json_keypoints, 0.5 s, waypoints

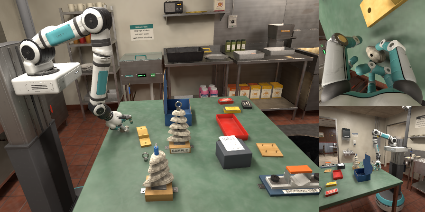R 402 74 21, 36 53 -77, -84 -17 -52, 50, tips 0 -49 146, 27 -9 146, -12 -17 93, -17 23 147, -47 -15 147. Base. Camera 654 -1022 633, -3 91 -41, 100 1 -5
{"arm": {"points": [358.8, 10.3, 113.3, 431.8, 79.7, 39.3, 373.1, 67.8, 3.3], "thumb": [0.0, -49.3, 146.5], "index": [27.2, -9.0, 146.4], "middle": [-12.4, -16.8, 92.9], "ring": [-16.6, 23.3, 146.9], "little": [-46.6, -15.0, 146.7]}, "base": [0.0, 0.0, 0.000]}

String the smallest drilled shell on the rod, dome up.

{"arm": {"points": [359.5, 10.6, 112.5, 425.3, 78.5, 34.0, 381.3, 69.6, 6.9], "thumb": [0.0, -49.4, 147.3], "index": [16.6, -5.8, 143.7], "middle": [-12.3, -16.1, 93.0], "ring": [-9.3, 12.8, 143.2], "little": [-47.0, -15.5, 147.1]}, "base": [0.1, -0.1, 0.000]}
